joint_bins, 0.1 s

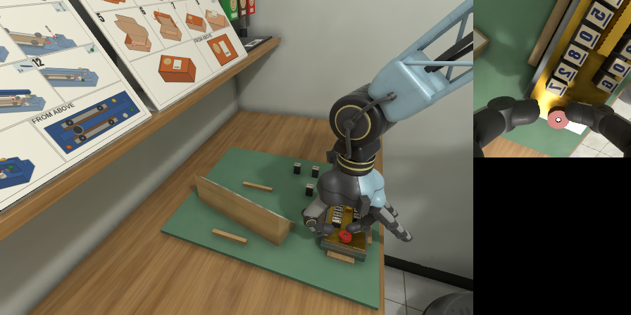R joints -46 54 -39 107 -126 -39 -50, 669 183 55, 0 0 -100, -91 -42 0, 25, tips 0 -25 157, 30 125 157, 0 23 160, -30 122 159. Torso joints 626. Camera 695 590 511, 37 -74 -56, -91 -40 -8

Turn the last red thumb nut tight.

126 128 128 127 128 128 130 43 128 128 128 128 128 128 128 128 128 128 128 128 128
